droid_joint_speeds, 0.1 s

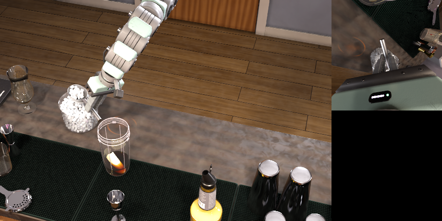R joints -32 22 20 6 -13 -30 -55, 766 -122 144, 6 -46 -88, 76 -56 34, 14. Torso joints 579. Base. Camera 1928 437 1361, -69 -18 -70, -24 97 -1

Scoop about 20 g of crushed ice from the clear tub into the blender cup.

[0.00, 0.00, 0.00, 0.00, 0.00, 0.00, 0.00, 1.00, 0.000, 0.000, 0.000, 0.00]
